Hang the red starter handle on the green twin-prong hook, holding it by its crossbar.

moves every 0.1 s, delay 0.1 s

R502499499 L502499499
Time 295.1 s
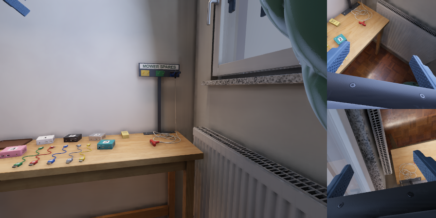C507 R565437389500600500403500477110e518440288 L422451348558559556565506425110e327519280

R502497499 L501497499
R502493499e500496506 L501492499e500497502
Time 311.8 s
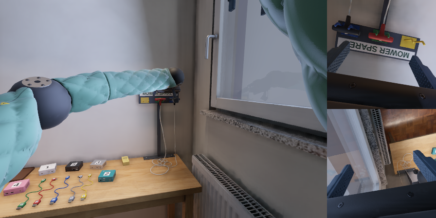C507 R565437388500600500403500477110e516440286 L498506483478540589403499476110e428503338

L499498496
hold
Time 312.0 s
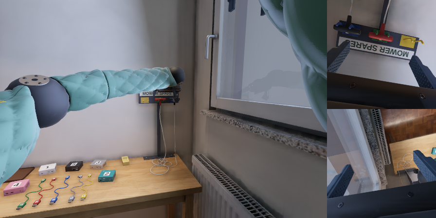C507 R565437388500600500403500477110e516440286 L498506482478540589403499476110e428503338

hold
hold
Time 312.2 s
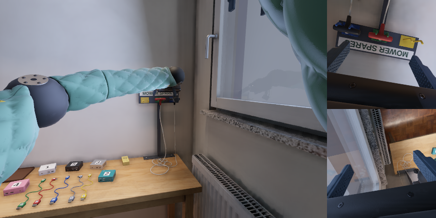C507 R565437388500600500403500477110e516440286 L498506482478540589403499476110e428502338

hold
L500498499
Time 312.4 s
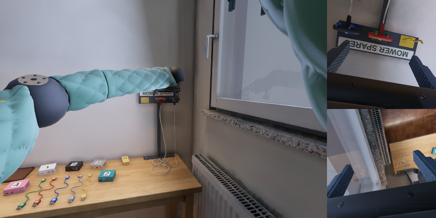C507 R565437388500600500403500477110e516440286 L498506482478540589403499476110e428502338

hold
hold
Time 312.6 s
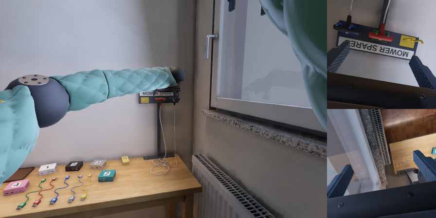C507 R565437388500600500403500477110e516440286 L498506482478540589403499476110e428503338

L499498498
hold
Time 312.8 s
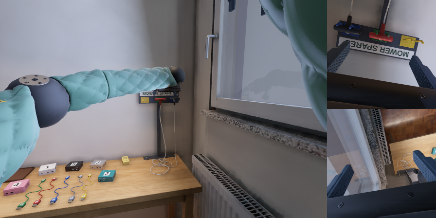C507 R565437388500600500403500477110e516440286 L498506482478540589403499476110e428503338

hold
hold
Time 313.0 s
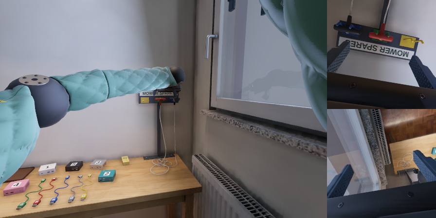C507 R565437388500600500403500477110e516440286 L498506482478540589403499476110e428502338

hold
hold
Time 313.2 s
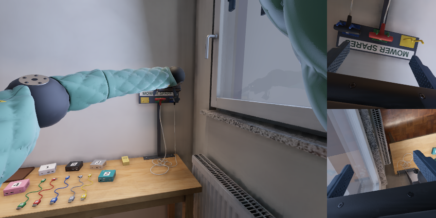C507 R565437388500600500403500477110e516440286 L498506482478540589403499476110e428502338

hold
hold
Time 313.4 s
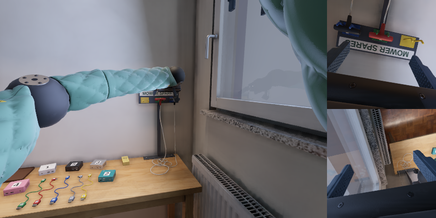C507 R565437388500600500403500477110e516440286 L498506482478540589403499476110e428503338

done
